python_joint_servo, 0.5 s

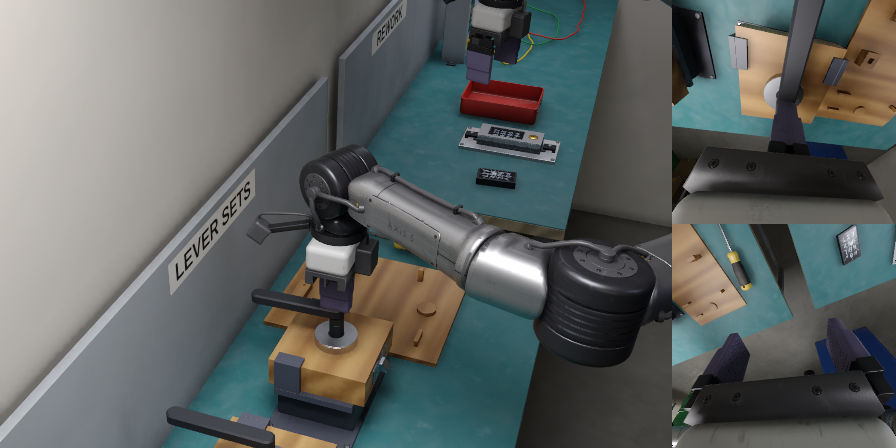R joints 114 8 -92 78 113 -96 71, 517 39 313, 0 0 -100, 0 -100 0, 94. L joints 117 75 -115 89 97 -91 27, 480 548 167, 0 0 -100, 25 -97 0, 0. Torso joints 247. Camera -11 1336 861, 45 -72 -53, -84 -55 3
right.servo_j([1.990, 0.143, -1.602, 1.362, 1.972, -1.683, 1.235])
right.gripper.move(0.094)
left.servo_j([2.043, 1.311, -2.009, 1.558, 1.688, -1.593, 0.472])
left.gripper.move(0.000)
torso.move(0.247)

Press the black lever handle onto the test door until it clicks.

right.servo_j([1.991, 0.147, -1.602, 1.368, 1.974, -1.684, 1.238])
left.servo_j([2.030, 1.327, -2.014, 1.587, 1.679, -1.575, 0.487])
